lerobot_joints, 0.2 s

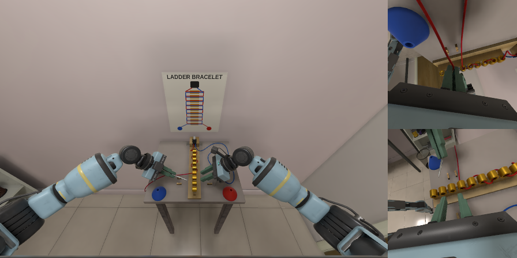R joints 51 29 -49 95 79 -66 -45, 454 -44 72, 0 71 -70, 100 -6 -6, 26. L joints 57 40 -58 96 90 -60 97, 456 99 80, 0 -71 -71, 87 -34 35, 3. Torso joints 488. Base. Head 0 40. Camera 137 0 620, 77 0 -64, 0 -100 0
{"right_j1.pos": 50.6, "right_j2.pos": 29.2, "right_j3.pos": -49.4, "right_j4.pos": 94.6, "right_j5.pos": 78.5, "right_j6.pos": -66.3, "right_j7.pos": -45.0, "right_grip.pos": 24, "left_j1.pos": 57.1, "left_j2.pos": 40.4, "left_j3.pos": -58.3, "left_j4.pos": 96.3, "left_j5.pos": 90.3, "left_j6.pos": -59.9, "left_j7.pos": 97.2, "left_grip.pos": 3, "t1.pos": 487.7, "forward.pos": 0.0, "left.pos": 0.0, "turn_left.pos": 0.0, "pan.pos": 0.0, "tilt.pos": 40.1}

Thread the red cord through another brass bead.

{"right_j1.pos": 49.7, "right_j2.pos": 29.5, "right_j3.pos": -49.4, "right_j4.pos": 92.7, "right_j5.pos": 79.3, "right_j6.pos": -65.4, "right_j7.pos": -51.1, "right_grip.pos": 24, "left_j1.pos": 56.1, "left_j2.pos": 39.5, "left_j3.pos": -58.5, "left_j4.pos": 94.7, "left_j5.pos": 89.9, "left_j6.pos": -59.2, "left_j7.pos": 111.7, "left_grip.pos": 0, "t1.pos": 487.7, "forward.pos": 0.0, "left.pos": 0.0, "turn_left.pos": 0.0, "pan.pos": 0.0, "tilt.pos": 40.1}
